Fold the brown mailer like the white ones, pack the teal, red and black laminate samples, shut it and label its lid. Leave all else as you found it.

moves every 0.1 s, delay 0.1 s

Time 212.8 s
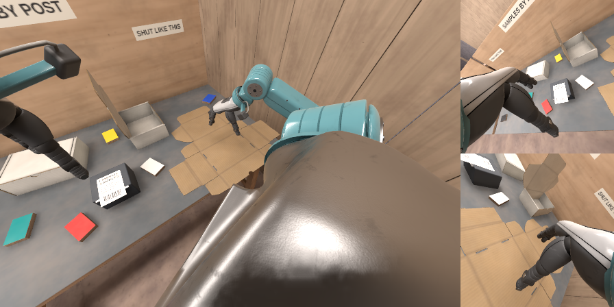C552 R494601360500600500413500550096t515488623i521606624m504606625e578579326 L429552288500600500586500450096t515512623i521394624m504394625e411507214 E440552

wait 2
L499501500500501499500
L498501501501503497500e493510496
L495502501502505496500e488521495
L492503500503507495500e485528493
L488504499503508493500e483535489
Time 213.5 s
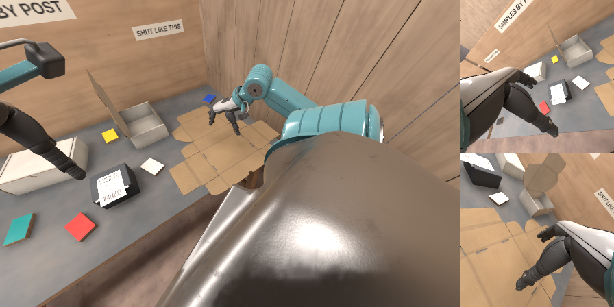C552 R494601360500600500413500550096t515488623i521606624m504606625e578579326 L428552289504600502583497445096t515512623i521394624m504394625e408512213 E440552

L482505498504507493500e483540486
L475508495505506494500e484544482
L469512491506505494500e486549479
L462516487506504495500e489552475
L457520481505502497500e493552471
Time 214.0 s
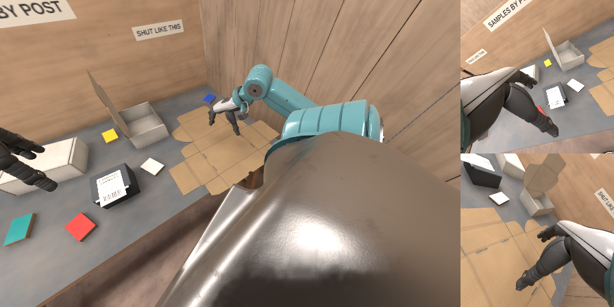C552 R494601360500600500413500550096t515488623i521606624m504606625e578579325 L416556286517598510576493435096t515512623i521394624m504394625e400534205 E440552

L454524475503500499500e498551470
L454528470502498500500e503548469
L455531465500496501500e506544468
L458532462498495502500e508538469
L463531462497496503500e509532471
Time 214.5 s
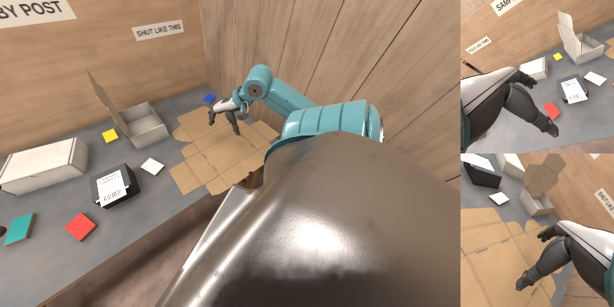C552 R494601360500600500413500550096t515488623i521606624m504606625e578579326 L391571271518597514577495437096t515512623i521394624m504394625e399560188 E440552

L470527465496496503500e510525474
L477523469496496503500e509519479
L483517475496497502500e507514484
L490511484e505509490
L495505493499499501500
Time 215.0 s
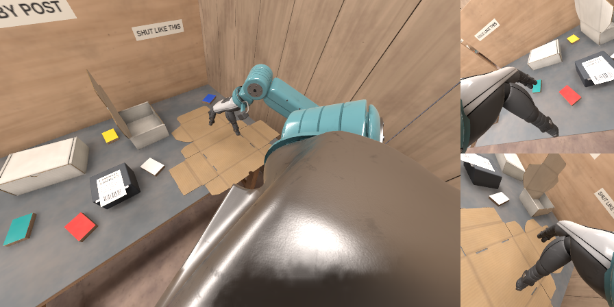C552 R494601360500600500413500550096t515488623i521606624m504606625e578579326 L378583254513599509581495442096t515512623i521394624m504394625e404573176 E440552

hold
hold
hold
hold
R499500500
R496501501499500501500
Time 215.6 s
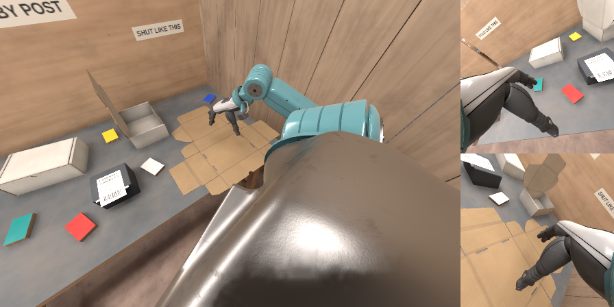C552 R494601360500600500413500550096t515488623i521606624m504606625e578579326 L377584253512599509582495443096t515512623i521394624m504394625e405574174 E440552

R492502501498501501500e492507502
R488503502497501502500e486511504
R484503502496501502500e483512505
R480503502495501502500e479512507
R475502501495500503500e475512509
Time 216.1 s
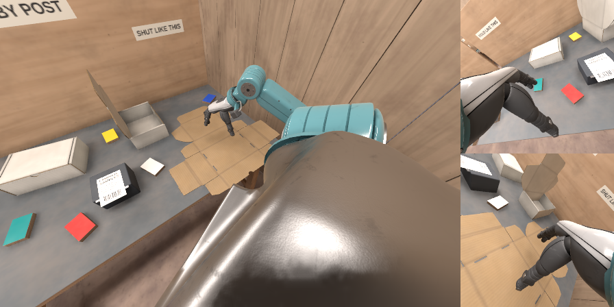C552 R488602361497600495414500551096t515488623i521606624m504606625e572583327 L377584253512599509582495443096t515512623i521394624m504394625e405574174 E440552

R471501500494500503500e471512510
R467499500494500503500e467511511
R465497499495499502500e464508512
R462495498496498502500e462506513
R461491497497497501500e460502514
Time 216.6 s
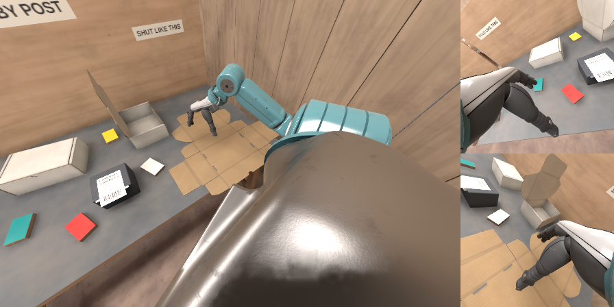C552 R470602360493599484414502550096t515488623i521606624m504606625e556589333 L377584253512599509582495443096t515512623i521394624m504394625e404574175 E440552

R461488496497497501500e460498514
R462485496498497500500e460494513
R464483496500497500500e462491513
R466482496501497499500e465489512
R470482496501497499500e468487510
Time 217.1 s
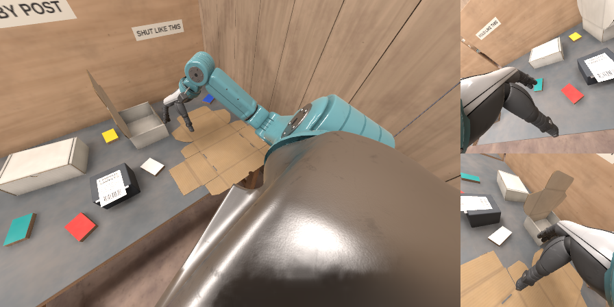C552 R450594358495598481411504545096t515488623i521606624m504606625e535587341 L377584253512599509582495443096t515512623i521394624m504394625e405574175 E440552

R474482497502497499500e472486509
R479483497502498499500e476487507
R483485498502499499500e481488506
R487488499502499499500e486489504
R492492499e491493503
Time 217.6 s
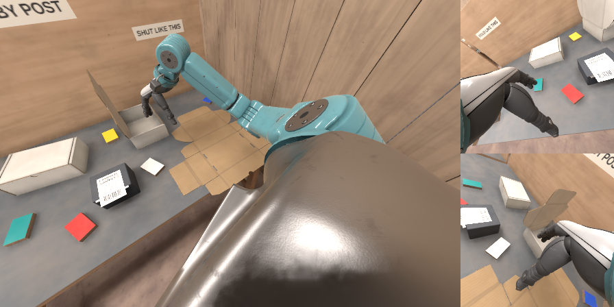C552 R438585357498599484409505542096t515488623i521606624m504606625e520579345 L377584253512599509582495443096t515512623i521394624m504394625e405574175 E440552

R496496499501500500500
hold
R499499500
hold
hold
R500501500 L500501500
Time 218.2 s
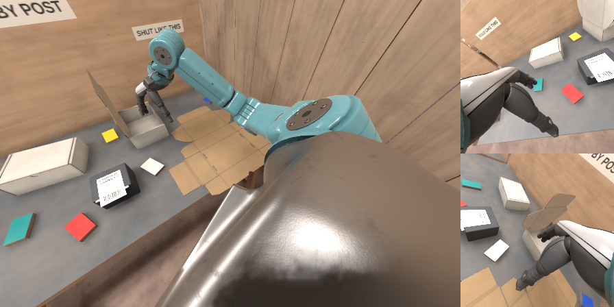C552 R436584357499599485409505542096t515488623i521606624m504606625e517577346 L377584253512599509582495443096t515512623i521394624m504394625e404574175 E440552

R500507500e501505502 L500507500e500508502
R500515500e501512504 L499515500e500519504
R499523500500500499500e502519505 L499523501499501499500e499528505
R499527501e502522504 L499527501e499530504
R500526501e502523504 L500526500500500500500e499529503
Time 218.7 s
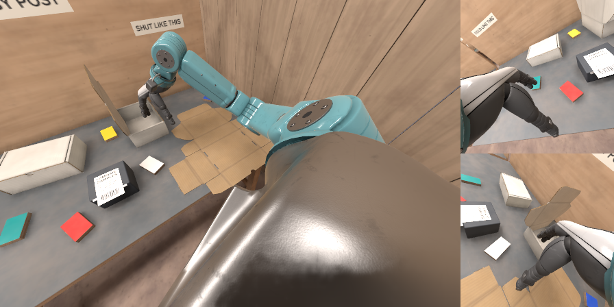C552 R438585355500599485409506542096t515488623i521606624m504606625e520576346 L379585252513599508581494442096t515512623i521394624m504394625e407575174 E440552

R501521500e502521505 L501521500e498527503
R500518500e501519506 L500519500e497525504
R500516500e500518506 L500516500e496524504
R501510499e500514507 L501510499e494520506
R501503500500500501500e501506505 Le496510505
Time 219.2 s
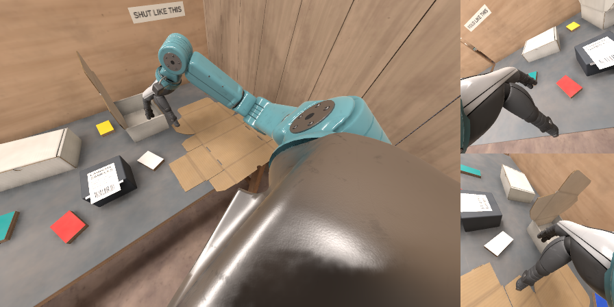C552 R443585353499599485409506542096t515488623i521606624m504606625e525576346 L383585249513599508581494442096t515512623i521394624m504394625e410578174 E440552

R500499500
L500499500500500501500
L500501500
R500502500
Re497504497
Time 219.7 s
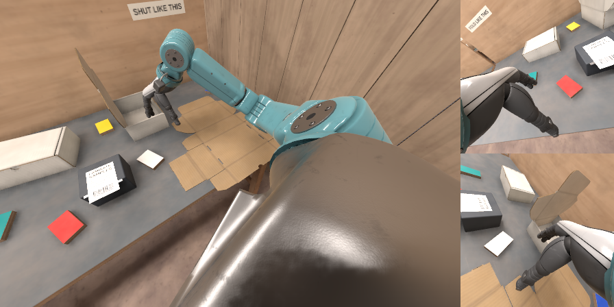C552 R443583353498599485409505542096t515488623i521606624m504606625e526576347 L384583249512599508581495442096t515512623i521394624m504394625e409579175 E440552

Re488513490
Re479521483
Re475522480
Re474519479
Re474516477
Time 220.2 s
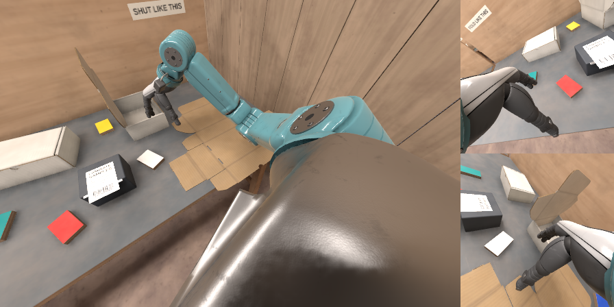C552 R444583352498599485409505542096t515488623i521606624m504606625e519583341 L384583249512599508581495442096t515512623i521394624m504394625e409579175 E440552

Re473513477
Re475510479
hold
hold
hold
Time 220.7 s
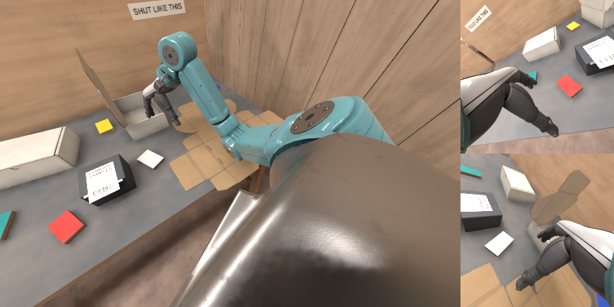C552 R444583352498599485409505542096t515488623i521606624m504606625e507590331 L384583249512599508581495442096t515512623i521394624m504394625e409579175 E440552

hold
hold
B499498498
B494491489
B487481476
B479470462
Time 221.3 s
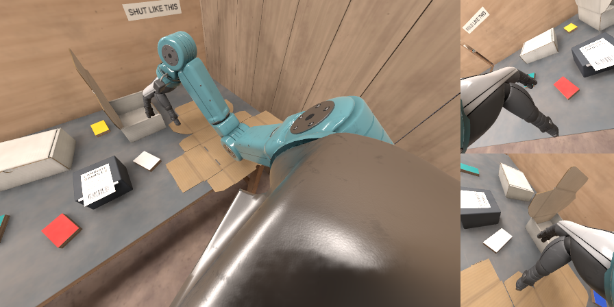C552 R444583353499599485409505542096t515488623i521606624m504606625e506590331 L384584249512599509581495442096t515512623i521394624m504394625e409579173 E440552

B473461451
B468455443
B465452438
B464451436
B466453439
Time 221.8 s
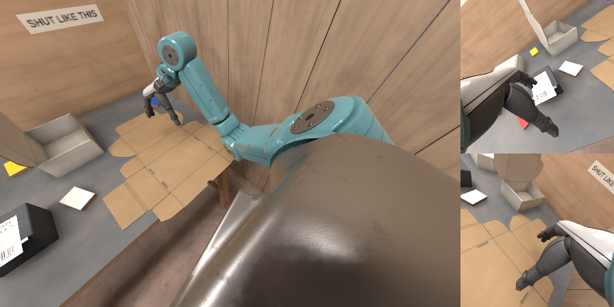C552 R444583352499599485409505542096t515488623i521606624m504606625e501590329 L384583249512599508581495442096t515512623i521394624m504394625e407579170 E440552

B469457444
B474464453
B480473464
B488483477
B496493491
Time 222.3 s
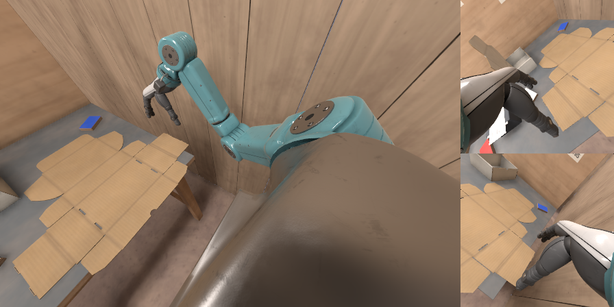C552 R443583352498599485409505542096t515488623i521606624m504606625e504590330 L384583249512599508581495442096t515512623i521394624m504394625e408579173 E440552

hold
hold
hold
hold
hold
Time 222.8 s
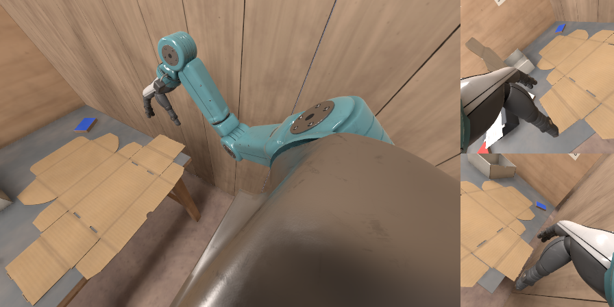C552 R444583352499599485409505542096t515488623i521606624m504606625e507590331 L384583249512599508581495442096t515512623i521394624m504394625e409579174 E440552

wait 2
E502500
E516498
E543495
E577491
E607487
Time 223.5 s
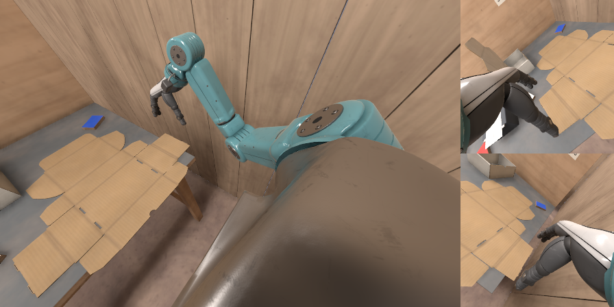C551 R452583356498599485412505548096t515488623i521606624m504606625e513590330 L385583256512599507577495437096t515512623i521394624m504394625e406579181 E444552

E629484
E638483
E634484
E617486
E588489
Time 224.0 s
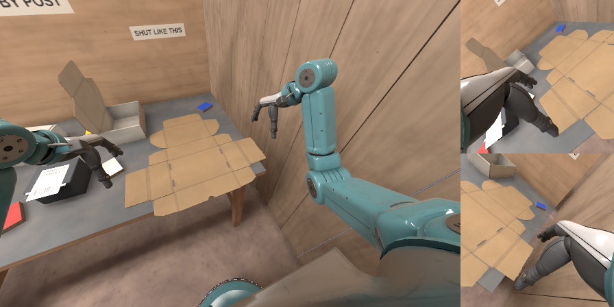C547 R539585358489599490460505592096t515488623i521606624m504606625e571591300 L425585321514599498522495403096t515512623i521394624m504394625e394581249 E482547

E552493
hold
hold
hold
hold
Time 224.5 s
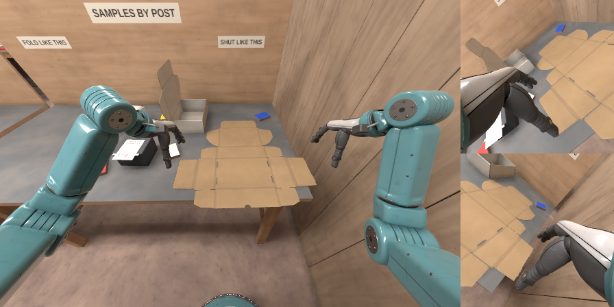C544 R575586340487599494490505599096t515488623i521606624m504606625e589592274 L456586339513599494491495401096t515512623i521394624m504394625e405582279 E500545

hold
hold
R492513514499501497500e505497500 L505514513499498503500
R485526527498503494500e501497503 L509528525498496506500
R483533533498504493500 L511535531497495507500
R482534531498503493500 L510535529498495507500
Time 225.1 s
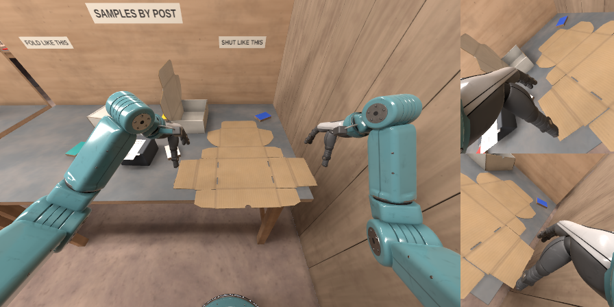C544 R572593347492599492493508599096t515488623i521606624m504606625e590591274 L459593346508599492495492400096t515512623i521394624m504394625e408582281 E500545

R484537527499503494500 L509537524499495506500
R486539523499502495500 L508539519499496505500
R491535513 L504534511
R496529505 L501527504
R500525500 L500522499
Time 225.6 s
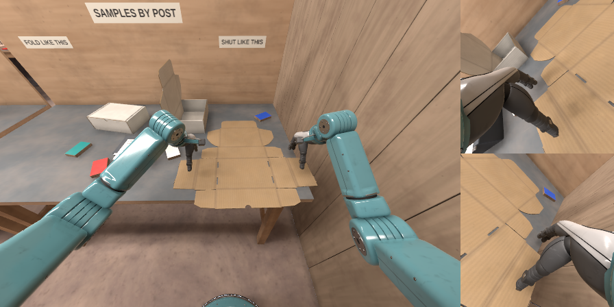C544 R566611357500599489498511599096t515488623i521606624m504606625e582592277 L462612355500599489502489401096t515512623i521394624m504394625e417584284 E500545

R500522497 L500520497
R500513492 L500513492
R500504486 L500504487
R501502479500501499500 L500503480
R501502474 L501502475m500503501
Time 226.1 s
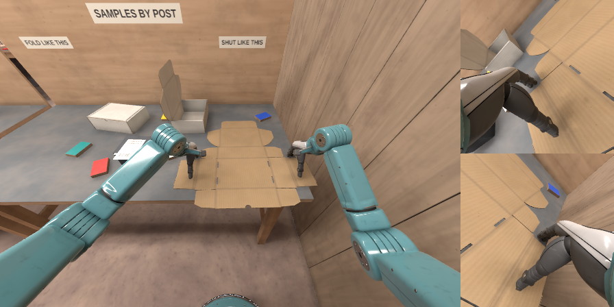C544 R566618354500600490498510600096t515488623i521606624m504608625e583597272 L462618352500600491502491400096t515512623i521394624m504391625e416588280 E500545

R501502471m500497501 L501502472m500504501
R501501470 L501502471
R501501471m500496501 L500502472498501500500m500505501e489505488
R501502472498501501500 L500502474e490503490
R501502476 L501502477m500505501
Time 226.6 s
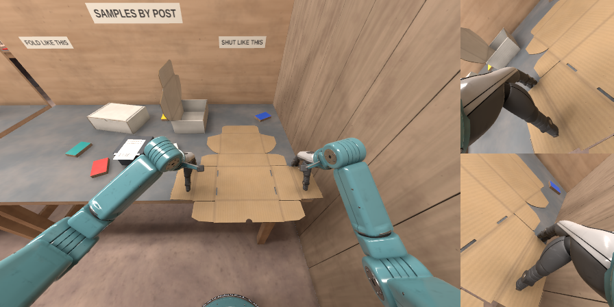C544 R566618339501600491499509600096t515488623i521606624m504607625e587602260 L462618338500600491501491400096t515512623i521394624m504392625e411593273 E500545

R501502481 L500502482
R500502489m500496501 L500502489
Li500501500m500505501
hold
Lm500505502
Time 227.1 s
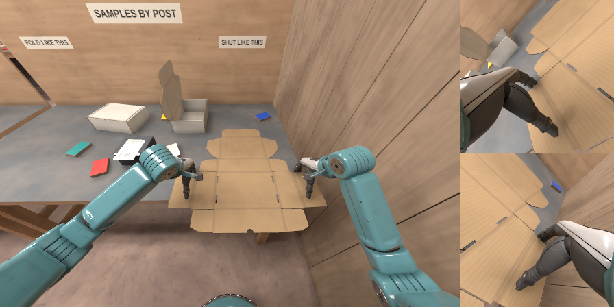C544 R566618333500600491499509600096t515488623i521606624m504607625e588605255 L463618332501600491501491400096t515512623i521394624m504393625e409594270 E500545

R500501499m500496501 L500501499
R500487502m500495501 L498488502
R500469506 L496471506t500499501i500501501m500505501
R499465502500497500500m500501500 L494467513500499497500m500501499
R496474493501493501500m500503499 L493477518500496492500i500502501m500498499
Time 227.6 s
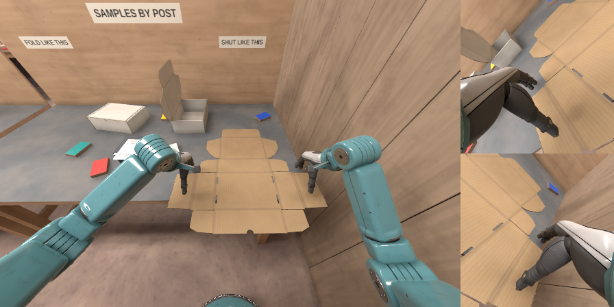C544 R566610334500600490499510600096t515488623i521606624m504603626e588602259 L462610334501599490501490401096t515512623i521395624m504398627e409592273 E500545

R493486484503488502500 L493486520500494487500t500497501i500504501
R491496479504484502500 L494492520501493484500t500493502i500507502m500500499
R490502476504482502500m500501500 L494495518501492483500t500498501i500501501m500502500
R490503476504481503500 L494496518501492483500t500495501i500504501m500503500
R490503476504481503500 L495497517501492483500t500501499i500499499m500501500
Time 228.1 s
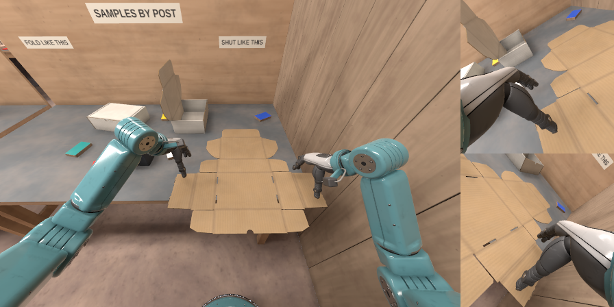C544 R562606324499600496472503596096t515488623i521606624m504606625e592603255 L459604344528596492510489401094t515507625i521399626m504397625e408591274 E500545

R491504476504482503500 L496498517501492483500t500498501m500501500
R491504476504482503500 L496499517501492483500t500501500i500493498
R491505476504482503500 L496500517500492483500t500499501i500495499
R491505476504482502500e503503476 L496500517500493483500t500490502i500501500m500504500
R491505476504482502500e502503476 L498501518500493483500t500499499i500499499
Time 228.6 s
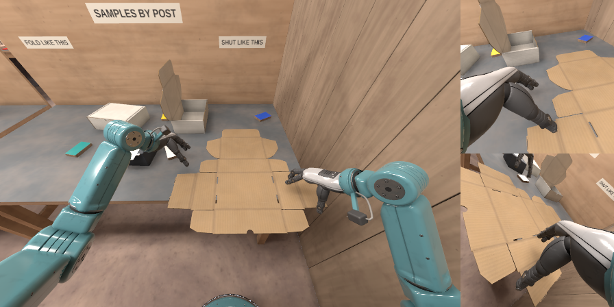C544 R557608312494600503442493581096t515488623i521606624m504607625e596605241 L458603354557582499520484403091t515506625i521400626m504399625e410594271 E500545

R490506475504481503500 L499502518500493483500t500499499i500502499
R491507475504481503500 L500503518500493483500t500501500i500499500
R491507474504482503500 L501504518500493483500t500488501i500509501m500506500
R491507475504482503500 L502505518499493483500t500498500i500503500m500503500
R494505483502488502500 L504507518498493483500t500501499i500501499
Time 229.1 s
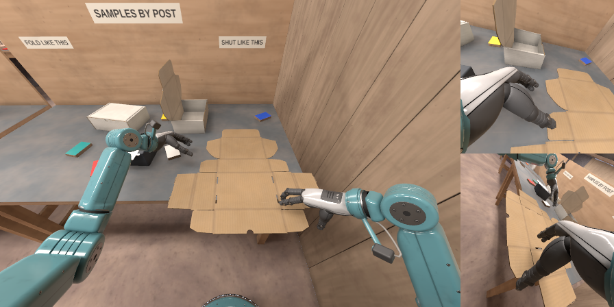C544 R551611298487599509418484555096t515488623i521606624m504607625e598605228 L459604364580560507526476406077t516497626i521406627m504405625e415597270 E500545

L505507517498493483500t500504498i500498498m500501500
R499501499500499500500 L506509517499493483500t499500500i500499500m500502500
L507509517498493483500t500489501i500507501m500506500
R500500500 L509510517497493483500t500499500i500503500m500502500e513501504
L509511516498493483500t500494500i500506500m500502500e507499504
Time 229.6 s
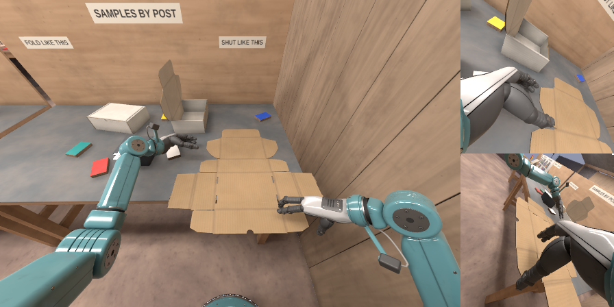C544 R550612295485598509414483548096t515488623i521606624m504607625e599605224 L462607373594531516527464411072t515495626i521408626m504409625e423598272 E500545

L506508511499495489500t500506499i500497499m500499500e503499502
Lt500503499i500498500m500499500
hold
hold
hold
hold
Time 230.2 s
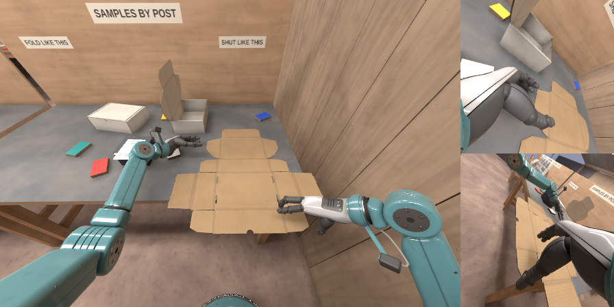C544 R550612295485598509414483549096t515488623i521606624m504607625e599605224 L465609377596519521527459413075t515498624i521408626m504409625e425598273 E500545

Rt502501501i500501500
Rt527518502i501510496m500506499
Rt554548493i503520490m500519496
Rt558577473i505533477m500530490
Rt528591455i505530476m500537481
Rt494575457m501525485
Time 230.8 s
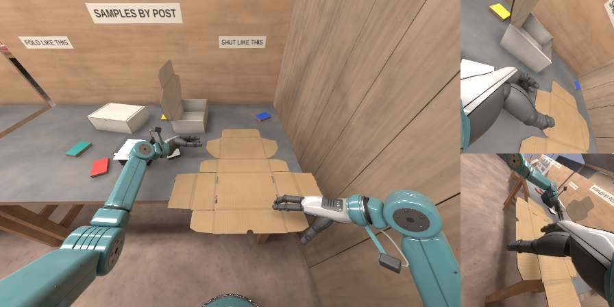C544 R550612295485598509414483549074t575541611i525630610m504630620e599605224 L464609377596520521527459413075t515498624i521408626m504409625e425598273 E500545

Rt479545473i501507492m501513489
Rt485518488i500502497m500507493
Rt489507497
R500502500500497500500m500504496
R498506500500490500500t496503499
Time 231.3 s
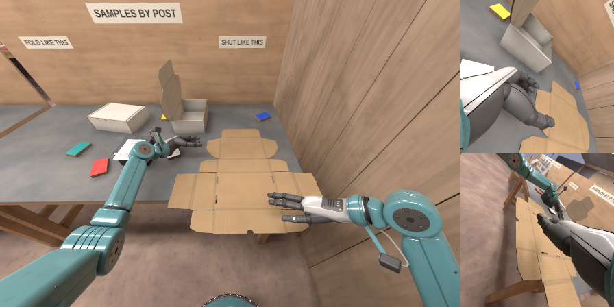C544 R550612295485598509414483548031t559602575i527643597m504653603e599605224 L464609377596520521527459413075t515498624i521408626m504409625e425598273 E500545

R497510501500484500500t498501500e503498512
R497511501500481500500e503498515
R497512501500481500500t499500500e503498516
R497514501500481500500e503498516
R497518501500482500500e501499514
